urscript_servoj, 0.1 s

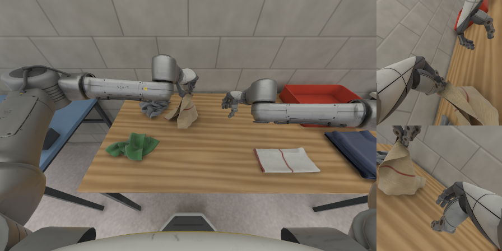R joints 65 71 -77 129 37 -59 81, 618 -202 184, 7 9 -99, 98 17 8, 48, tips 13 19 134, 25 83 135, 6 83 136, -11 84 131. L joints 80 47 -77 118 36 -60 50, 672 -1 269, 39 7 -92, -64 74 -22, 0, tips 18 -49 134, 27 -54 136, 6 -52 136, -11 -51 131. Torso joints 727. Base. Head 0 49. Camera 135 -1 623, 66 0 -75, 0 -100 0
servoj([1.1384, 1.2415, -1.3512, 2.2503, 0.6494, -1.0257, 1.4119]) # right
rq_move(136) # right
set_thumb([0.013, 0.019, 0.134]) # right
set_index([0.025, 0.083, 0.135]) # right
set_middle([0.006, 0.083, 0.136]) # right
set_ring([-0.011, 0.084, 0.131]) # right
servoj([1.3948, 0.8195, -1.3524, 2.0514, 0.6206, -1.0482, 0.8769]) # left
rq_move(255) # left
set_thumb([0.018, -0.049, 0.134]) # left
set_index([0.027, -0.054, 0.136]) # left
set_middle([0.006, -0.052, 0.136]) # left
set_ring([-0.011, -0.051, 0.131]) # left
set_torso([0.727])
set_base([0.000, 0.000, 0.0000])
set_head([0.0013, 0.8481])

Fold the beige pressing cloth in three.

servoj([1.1462, 1.2453, -1.3489, 2.2538, 0.6598, -1.0286, 1.4094]) # right
set_thumb([0.013, 0.018, 0.134]) # right
servoj([1.4348, 0.8601, -1.2960, 2.1079, 0.6668, -1.0939, 0.9379]) # left
set_thumb([0.019, -0.063, 0.127]) # left
set_index([0.023, -0.043, 0.132]) # left
set_middle([0.006, -0.046, 0.133]) # left
set_torso([0.723])
set_base([0.000, 0.000, 0.0001])
